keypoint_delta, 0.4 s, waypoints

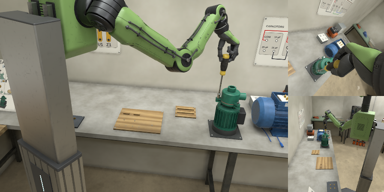R 386 382 1132, -9 99 -12, 97 12 23, 23, tips 15 27 124, 24 66 125, 6 66 124, -10 40 61. Base. Camera 767, 1 46 89, 100 -2 0

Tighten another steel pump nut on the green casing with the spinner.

R484506444546492630514488589t502520494i499491497m500491498r500501496 B500500500
